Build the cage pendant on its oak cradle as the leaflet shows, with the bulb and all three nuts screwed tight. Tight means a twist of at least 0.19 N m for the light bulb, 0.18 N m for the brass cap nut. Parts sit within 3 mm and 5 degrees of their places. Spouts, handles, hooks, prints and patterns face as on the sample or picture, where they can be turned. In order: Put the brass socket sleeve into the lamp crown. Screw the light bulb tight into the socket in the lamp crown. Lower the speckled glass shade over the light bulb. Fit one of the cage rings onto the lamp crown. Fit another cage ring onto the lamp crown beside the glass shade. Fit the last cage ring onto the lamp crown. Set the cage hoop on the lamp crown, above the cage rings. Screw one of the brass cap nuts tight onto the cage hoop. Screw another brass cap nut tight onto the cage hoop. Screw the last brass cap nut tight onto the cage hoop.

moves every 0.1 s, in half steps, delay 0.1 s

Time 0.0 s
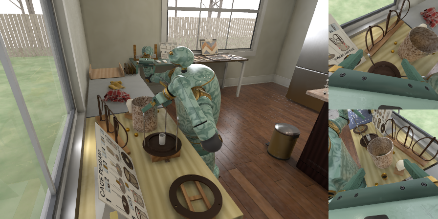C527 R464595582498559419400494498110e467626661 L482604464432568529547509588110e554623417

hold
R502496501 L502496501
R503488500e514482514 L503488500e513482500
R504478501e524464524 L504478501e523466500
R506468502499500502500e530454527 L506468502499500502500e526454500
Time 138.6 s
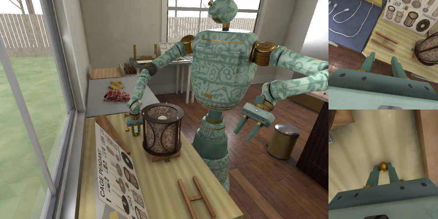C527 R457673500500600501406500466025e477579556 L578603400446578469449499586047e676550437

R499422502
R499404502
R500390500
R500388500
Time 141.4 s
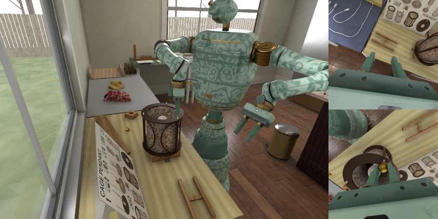C527 R517604447500600500503500400025e497540516 L578603400446578469449499586047e676550437

R502502499
hold
hold
hold
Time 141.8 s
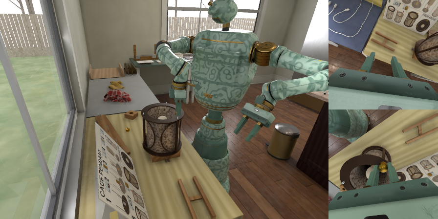C527 R517605446500600501505501400025e498540515 L578603400446578469449499586047e676550437

R499500502
R499504502
R499508502
R500510500498500501500
R500510500
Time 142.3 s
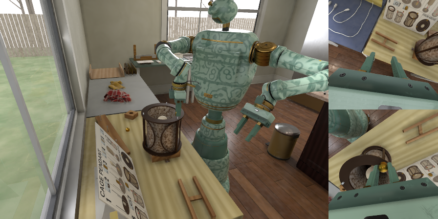C527 R517606446500600501505501400025e498540515 L578603400446578469449499586047e676550437

R499510502
R499510502500498500500
R500510500
R502508501
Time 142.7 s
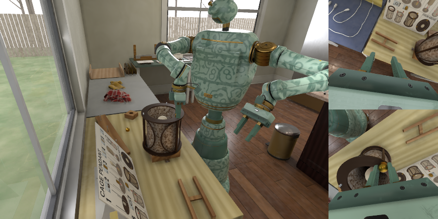C527 R517608446499600500506500400025e498542515 L578603400446578469449499586047e676550437

R502508501
R499508502
R499498502500500500500
hold
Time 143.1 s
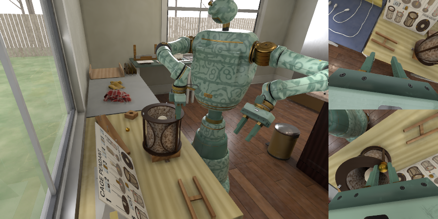C527 R517609446499600500506500400025e498542515 L578603400446578469449500586047e676550437

hold
hold
hold
hold
R499500502500546500500
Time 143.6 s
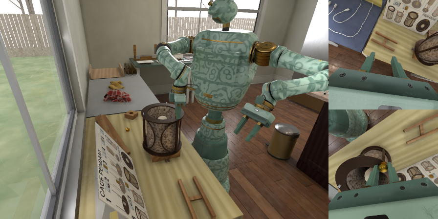C527 R517609446499600500506500400025e498542515 L578603400446578469449499586047e676550437

R499500502500592500500
R499500502500610500500
R499500502500610500500
R499500502500612500500
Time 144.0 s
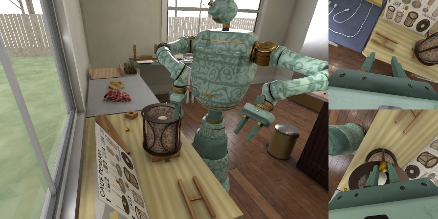C527 R517609446499600500456500410025e498543515 L578603400446578469449499586047e676550437

R499500502500612500500
R499500502499612502500e500520500
R499500502500612500500
R499500502500612500500
